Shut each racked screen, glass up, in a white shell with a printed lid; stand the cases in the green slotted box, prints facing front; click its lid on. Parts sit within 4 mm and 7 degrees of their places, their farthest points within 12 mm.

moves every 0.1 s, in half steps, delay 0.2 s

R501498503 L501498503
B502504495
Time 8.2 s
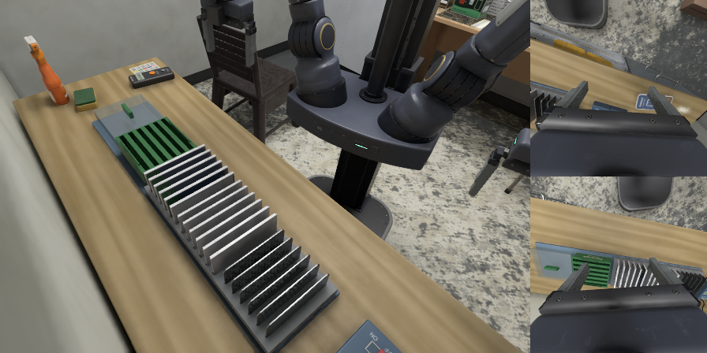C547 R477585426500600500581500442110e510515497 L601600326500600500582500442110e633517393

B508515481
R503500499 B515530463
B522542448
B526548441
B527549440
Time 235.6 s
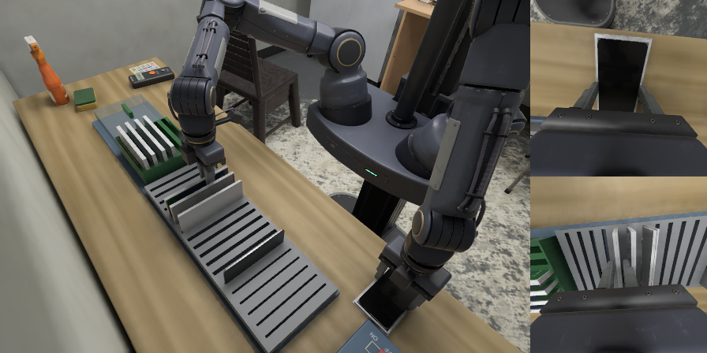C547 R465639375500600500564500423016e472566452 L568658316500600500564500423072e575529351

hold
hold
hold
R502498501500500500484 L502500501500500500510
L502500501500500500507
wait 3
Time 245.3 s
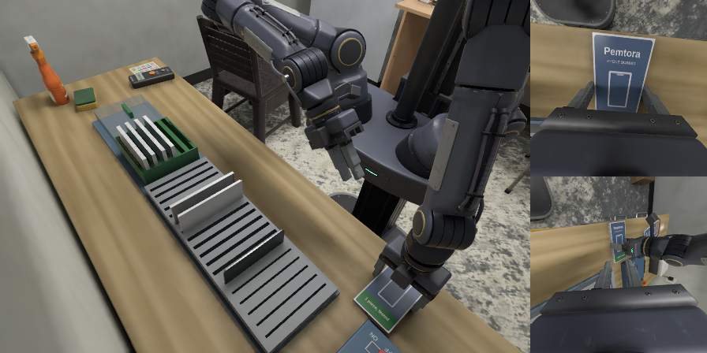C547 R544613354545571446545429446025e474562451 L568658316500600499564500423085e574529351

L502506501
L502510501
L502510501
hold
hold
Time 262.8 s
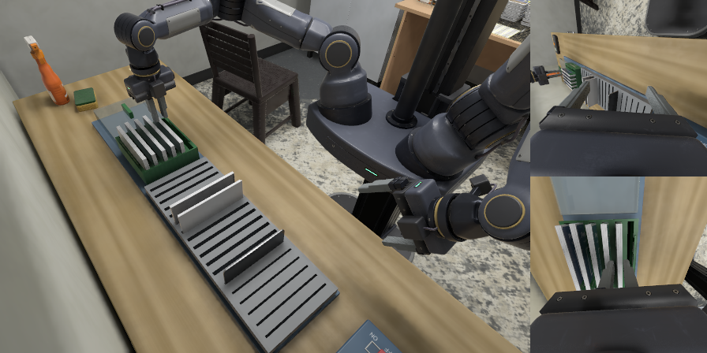C547 R427628423501600501571499571016e474572487 L550617335455571554546570445103e605518349

R553496403500440500500e485508438
R553498403499438502500e484512431
R551496402499440502500
R551496402498440499500
R551494402498440499500e495508419
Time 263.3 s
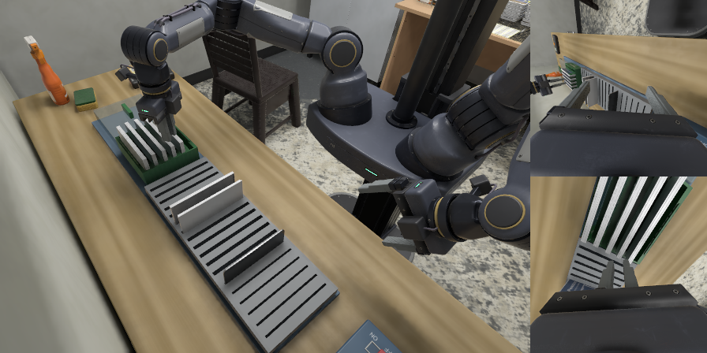C547 R440626399500600501525499597016e470573472 L550617335455571554546570445103e605518349

R552496405498440499500e498514418
R553496403499440502500e503514414
R550496404499440502500e509508411
R549498406497442501500e513512413
R546506411498446499500
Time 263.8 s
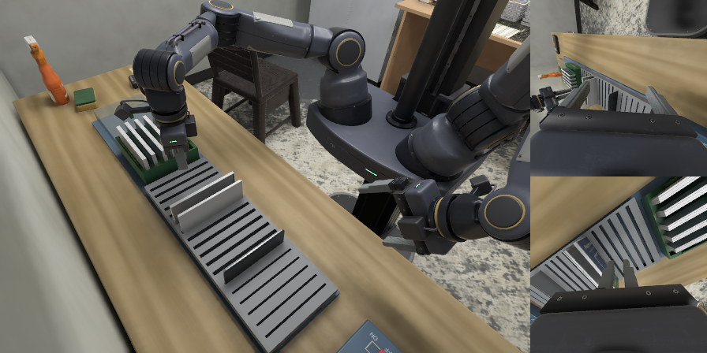C547 R453626373500600501472499596016e469575451 L550617335455571554546570445103e605518349

R541514424498454499500
R526522450499468502500
R513524477499484502500
R505516496
hold
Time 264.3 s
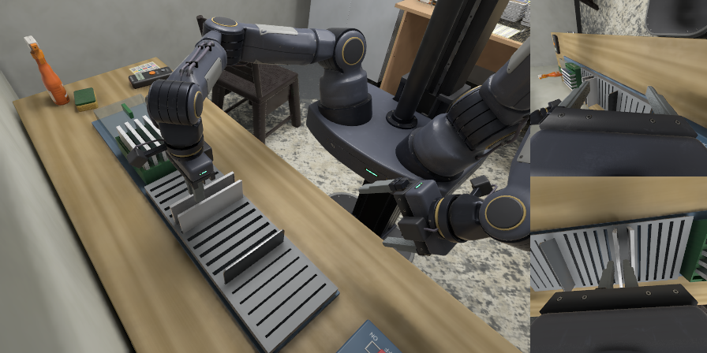C547 R462629354500600500437499577016e473578432 L550617335455571554545570446103e605518349

R501500503
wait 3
R501498503
hold
R498498503
hold
R501498503
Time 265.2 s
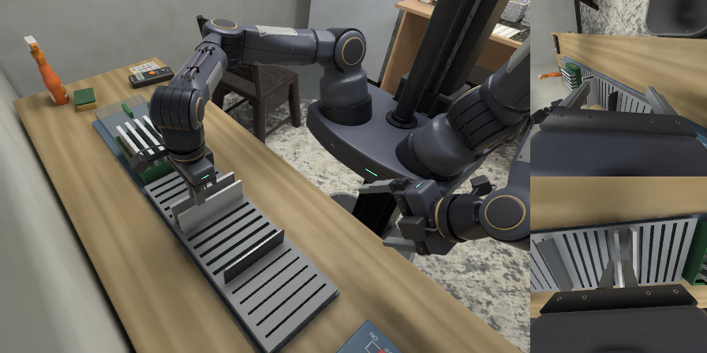C547 R462631354500600500436500577016e473579432 L550617335455571554545570446103e605518349

hold
R502504501
R502516501
R502524501
R502528501e497522498
R502526501
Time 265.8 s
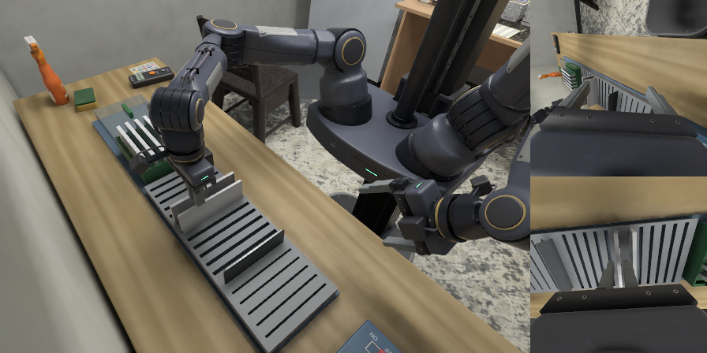C547 R462632354500600500436500577016e473580432 L550617335455571554545570446103e605518349

R502524501
R501514503
R501508503
R501504503500500500484
R502502501
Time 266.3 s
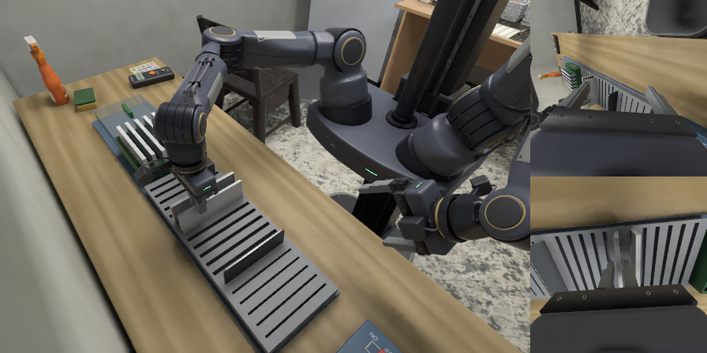C547 R462639354500600500436500577016e472583432 L550617335455571554545570446103e605518349

hold
hold
hold
hold
hold
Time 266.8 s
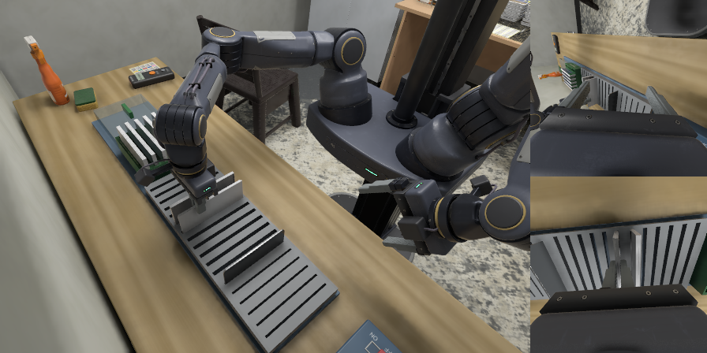C547 R462639354500600500436500577007e472584432 L550617335455571554545570446103e605518349

hold
R502492501
R502480501
R502456501
R501430503e507470495
R501410503e511462493
R503400502500504500500e515456490
R518414501500520500500
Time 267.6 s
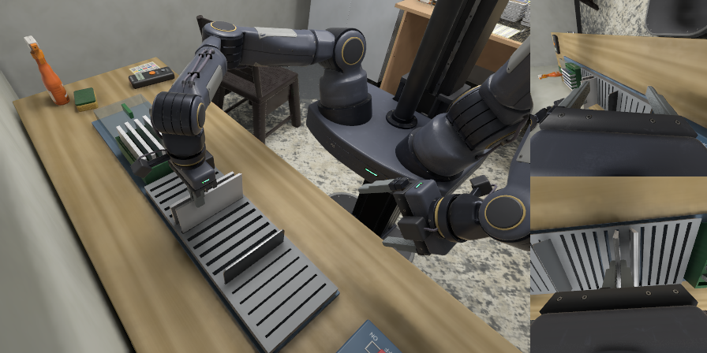C547 R462631354500600500436500577007e473580432 L550617335455571554545570446103e605518349

R537440500500544500500
R552472502500564500500e511462504
R559494501500578500500
R566504501500584500500
R567506499499586497500
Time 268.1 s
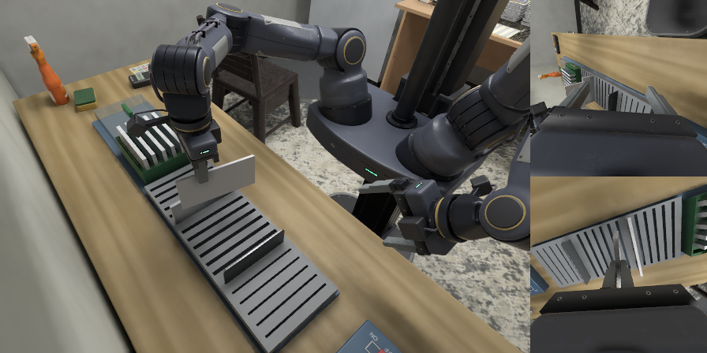C547 R468614354499600500459500591007e476569431 L550617335455571555546570446103e605519349

R566506501499586497500
R564506502501584498500e506488497
R566506501501584498500e507490492
R569506500500586496500e508488491
R569506500499586493500e508486493
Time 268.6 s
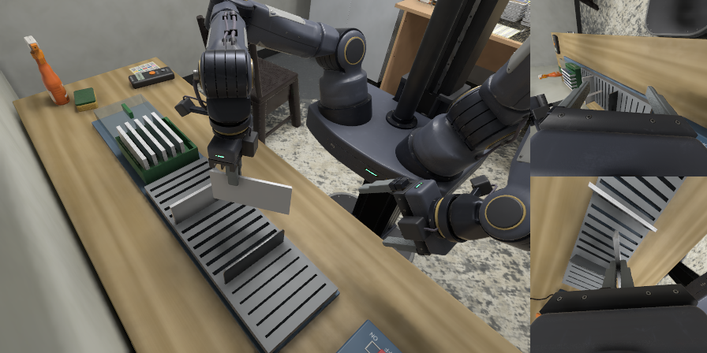C547 R485615354500600500533500594007e478563432 L550617335455571555545570445103e605519349

R566506501501584489500e507490495
R569506500501584487500e506490497
R572504499500586484500e506488501
R570504498499584481500e503488506
R568504497498582478500e504486509
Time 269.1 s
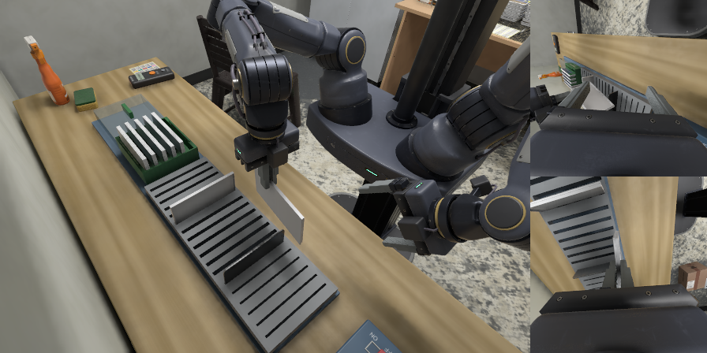C547 R503617354506600499589495546007e480560431 L550617335455571555546570446103e605518349

R566506496497582477500e502486513
R569506496496584479500e505482515
R569504496497582480500e509476512
R566504496498580478500e513472510
R567502495493572473500e509476517
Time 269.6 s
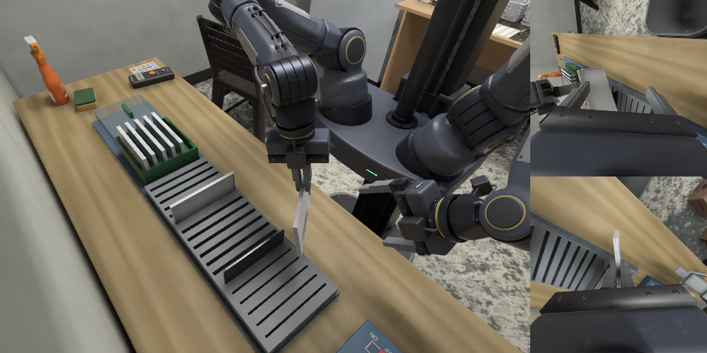C547 R521619352519597487594478474007e482555433 L550617335455571555545570446103e605519349

R573502493482558467500e500486525
R571502492472536464500 L499502506
R567500492463516463500 L494508510
R555498492463504468500 L490514513
R542496494470500476500 L489516515
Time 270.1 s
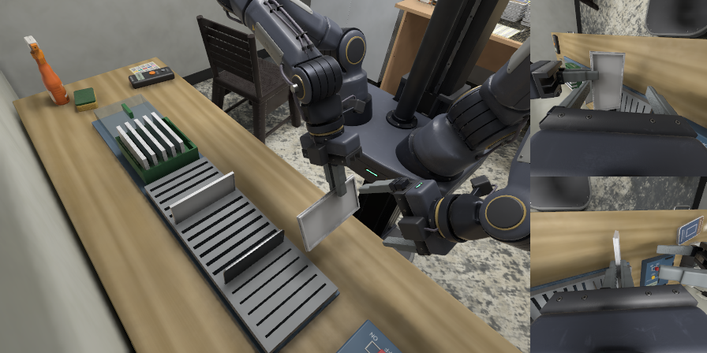C547 R539620350530588464558453434007e483550438 L550617335455571554545570446103e605519349

R529496498479500484500 L493514512
L499506506499498502500
R503498502
hold
hold
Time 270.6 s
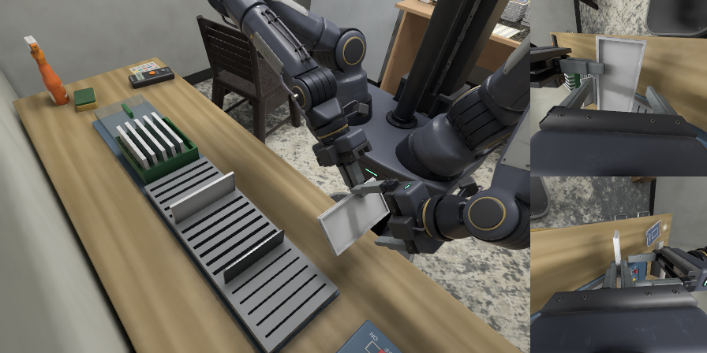C547 R548620349545571445545429446007e479554442 L548620337455571554545571446103e603519349

L490508510500502500500
L482518520
L481522521
L488518516
L494510510
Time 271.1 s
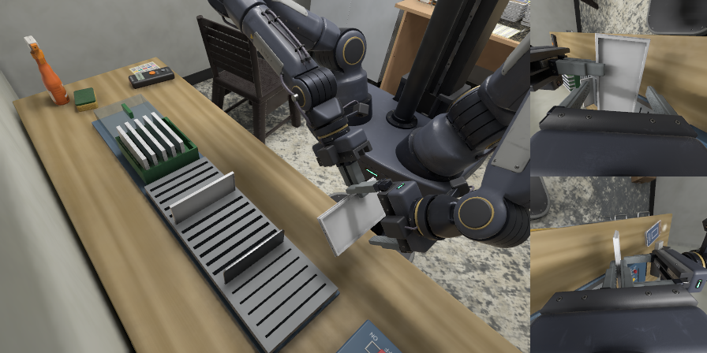C547 R548620349545571446545429446007e479554442 L546623340455571555545571445103e601520348

L499504506500500500476
hold
hold
hold
hold
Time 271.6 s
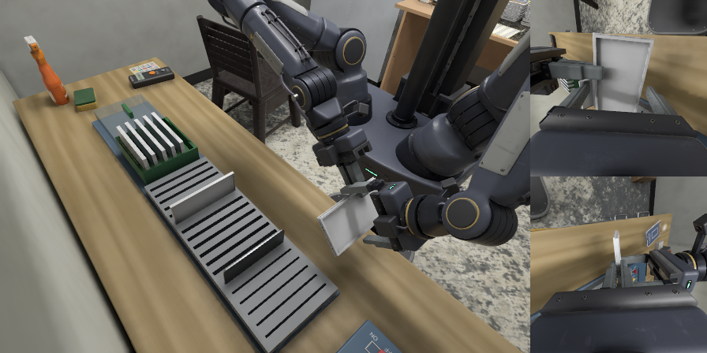C547 R548620349545571446545429446007e479554442 L544625341455571555545571445097e599521347

hold
hold
L501498503498500499493
R502498501500500500513 L501498503498500499504
hold
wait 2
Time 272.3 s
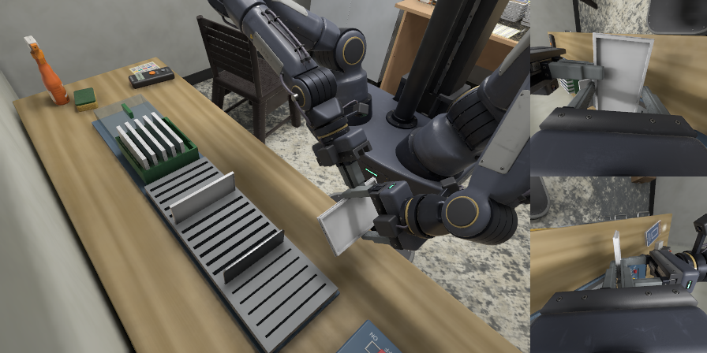C547 R548620349545571445545429446007e479554442 L544625341455571554545570445085e599520348

hold
R501500503
R500498504 L503500499
R495490509 L508508493e488504498
R488482514502500501493 L515520486495500497500
R464482511508500507500 L524534474485500489500
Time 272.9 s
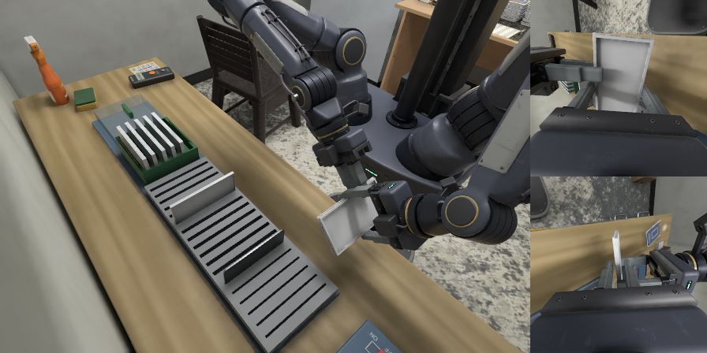C547 R548620349545571446545429446020e479554442 L544625341455571554545570445085e599520348

R443486507515500513500e493506512 L533542466476500482500
R433500492523500520500e499506486 L538548462472500477500
R431516479528500523500 L539548460471500474500
R432524470530500524500 L540548458471500474500
R430526469530500524500 L540548458468500475500
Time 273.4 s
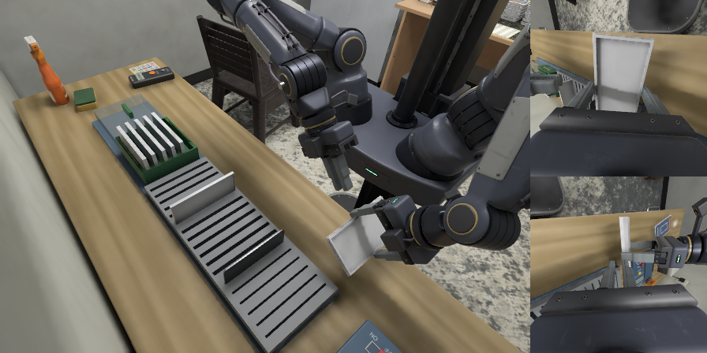C547 R537617350539579453551439439013e478555445 L551634334464583543552556436085e595521348

R429524471529500526500 L542548459468500475500
R428522473529500526500 L542546459468498475500
R427522470531500527500e528512426 L540544458468498475500
R429524471529500526500e529520425 L538542462470500476500
R434530474527500525500e532524428 L531534469477500480500
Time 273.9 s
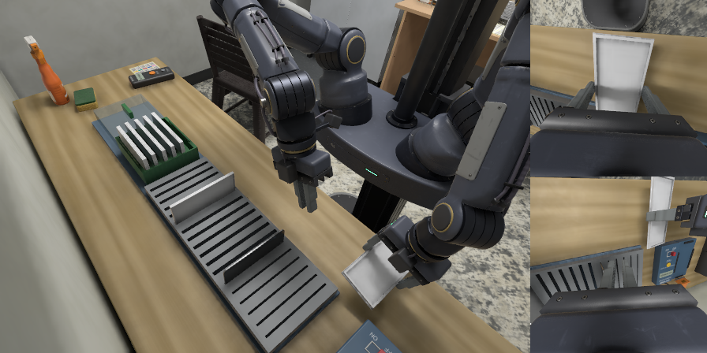C547 R519623342520595477561470427013e484555430 L561647323484597519562524425085e586523350

R441536478524500523500e530528434 L522522478483500486500
R462536485516500516500 L511510488491500492500
R482530495
R496516500501500503500
R499506502 L501498503
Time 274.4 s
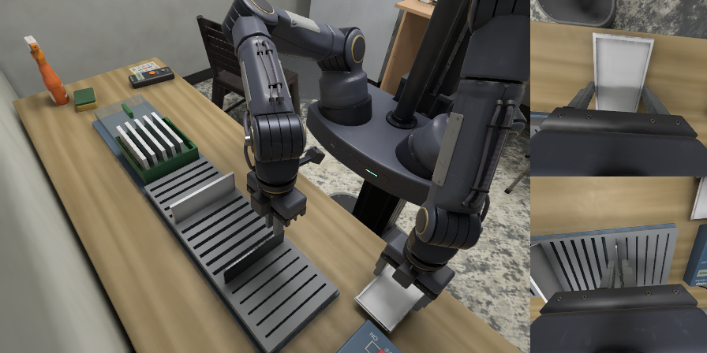C547 R503632336501600500564499423013e491561413 L568655315500600500564500423085e575528353

hold
hold
R502508501 L502510504
R502520501 L502520504
R501526503 L502520504
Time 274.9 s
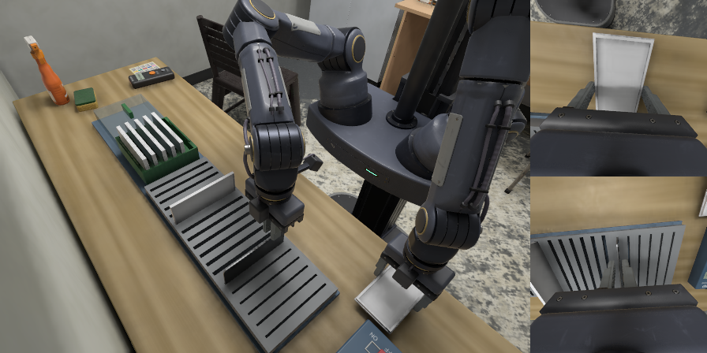C547 R503634335500600500564500423013e491562412 L568655315500600500564500423085e575528353

R501524503 L501512503
R501522503 L502506501
R502518501 L502506501
R499512502
R501506503500500500487 L499500502500500500510
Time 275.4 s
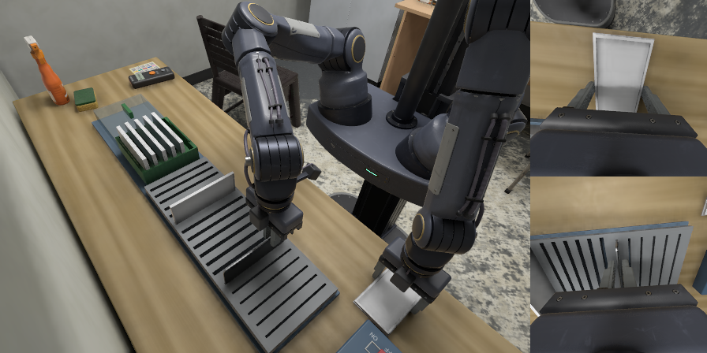C547 R503641335500600500564500423013e490564411 L568659316500600500564500423085e574530350

L499500502500500500507
R502500501
hold
hold
hold
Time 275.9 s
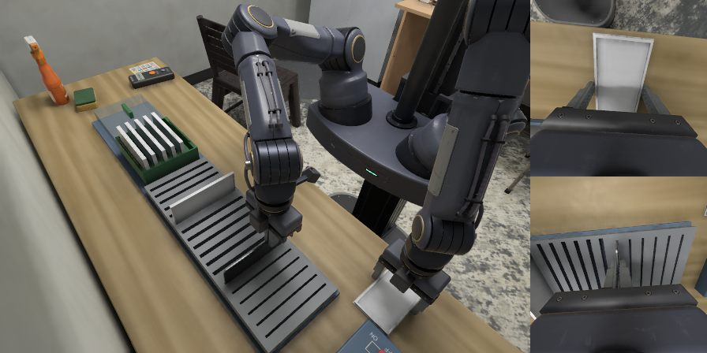C547 R503642335500600500564500423003e490565411 L568660316500600501564501423092e574530350

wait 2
R501496503 L502498501
R501486503 L502490501
R502470501 L501476503500500500497
R502442501e503482506 L495454509504500505500e516476528
R503420502 L489438515510498510500
R512408507495500497500 L484436521517500514500
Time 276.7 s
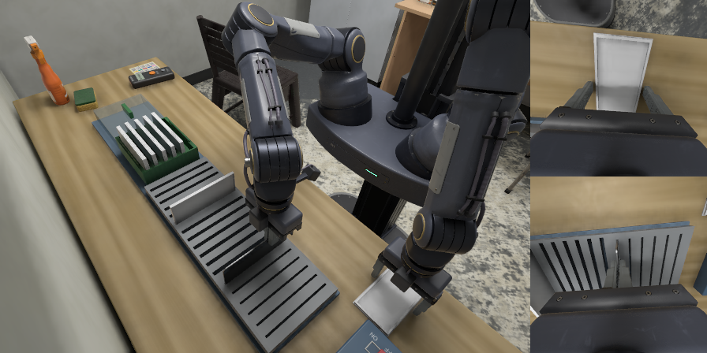C547 R503640335500600500564500423003e491564411 L568658316500600501564500423092e574529351

R526412510491500492500 L479440525524500518500
R550440517483500486500 L474442529527500522500
R572480523475500479500e470486557 L473444531527500522500
R584498527470500476500e463496564 L473442531528500523500
R584502527471500474500e465500561 L473442531528500523500
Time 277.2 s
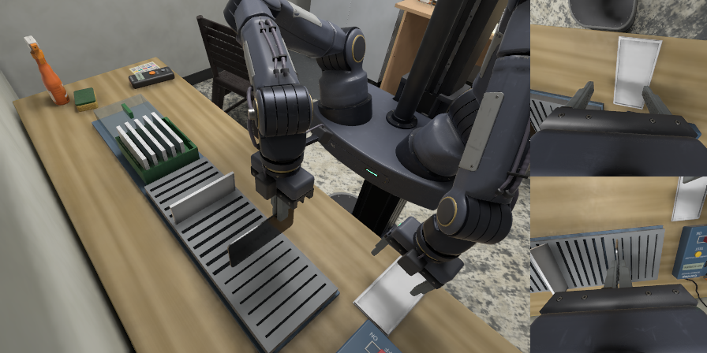C547 R508620337505600494564492424003e491554418 L563642321486598516563521425089e587521354

R585504528469500473500e470502557 L476442530528500523500
R587504529469500473500e472504553 L474440529527500525500
R584502530470500476500e478506547 L476442530527500522500
R585500528471500474500 L473444531527500522500
R582500526471500474500 L469462538523500520500
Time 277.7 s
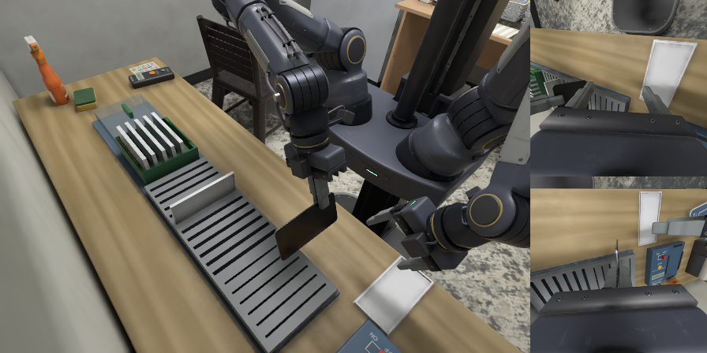C547 R529621343526591468558459430003e483553433 L556627328467586539555551434089e599518352

R577500526472500477500 L466480540520500518500
R559500522478500483500 L474498534513500510500
R541498517486500488500 L485510522
R520498509492498493500 L494508510
hold
